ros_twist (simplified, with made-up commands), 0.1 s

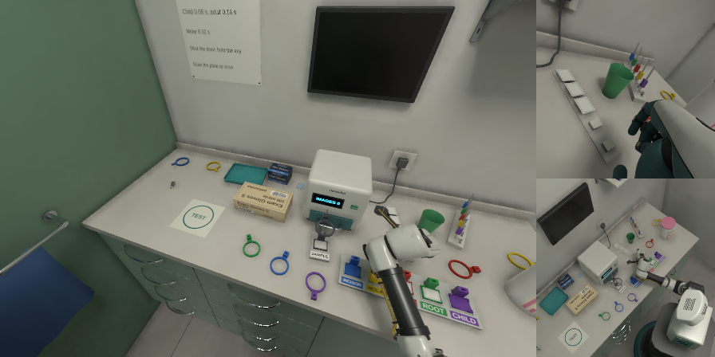R 440 -449 71, 19 -11 -98, 34 -93 17, 26, tips 17 18 107, 17 75 108, 6 44 74, -10 40 66, -22 39 59. Base. Camera 76 -7 669, 77 -2 -64, -3 -100 0

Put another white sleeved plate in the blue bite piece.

twist: {linear: {x: 0.127, y: -0.055, z: -0.016}, angular: {x: -0.34, y: 0.59, z: 0.87}}
gripper: {position: 0.026}
thumb: {thumb_x: 0.000, thumb_y: 0.000, thumb_z: 0.000}
index: {index_x: 0.000, index_y: 0.000, index_z: 0.000}
middle: {middle_x: 0.000, middle_y: 0.000, middle_z: 0.000}
ring: {ring_x: 0.000, ring_y: 0.000, ring_z: 0.000}
little: {little_x: 0.000, little_y: 0.000, little_z: 0.000}
cmd_vel: {linear: {x: 0.000, y: 0.000}, angular: {z: 0.00}}
